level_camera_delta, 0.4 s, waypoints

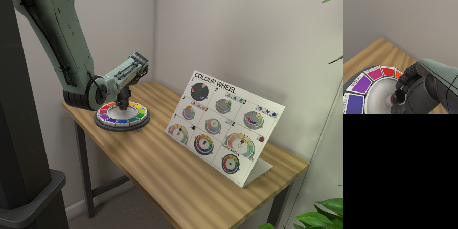R -203 544 1092, 0 100 0, -55 0 84, 37, tips 19 27 148, 31 84 150, 8 84 150, -13 48 80. Base. Camera 615, 2 47 88, 100 -5 0

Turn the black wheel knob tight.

R501501500500513499491t500504500i500496500m500494500r500500500 B500500500
